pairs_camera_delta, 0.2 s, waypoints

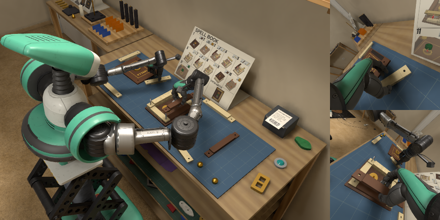R 72 -48 1451, 0 72 70, -64 -53 55, 25, tips 15 25 124, 24 65 125, 6 66 125, -10 40 63, -21 39 57. L -40 -191 1688, 0 72 69, 32 66 -68, 36, tips 14 -21 124, 24 -72 125, 6 -72 125, -10 -40 66, -22 -39 59. Base. Camera 1081, 0 -72 -70

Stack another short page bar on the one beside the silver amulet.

R: position x=+0 y=+3 z=+2 rotation rx=+0.2 ry=+0.4 rz=-0.4 grip=-4 thumb thumb_x=+1 thumb_y=+3 thumb_z=-1 index index_x=+0 index_y=-1 index_z=+0 middle middle_x=+0 middle_y=-1 middle_z=+0 ring ring_x=+0 ring_y=+0 ring_z=+1 little little_x=+0 little_y=+0 little_z=+1 | L: position x=+0 y=+10 z=+9 rotation rx=+0.0 ry=+0.1 rz=+0.0 grip=-6 thumb thumb_x=+1 thumb_y=-5 thumb_z=+1 index index_x=+0 index_y=+4 index_z=+0 middle middle_x=+0 middle_y=+3 middle_z=+0 ring ring_x=+0 ring_y=+0 ring_z=+0 little little_x=+0 little_y=+0 little_z=+0 | base forward=+0 left=+0 turn_left=+0.0
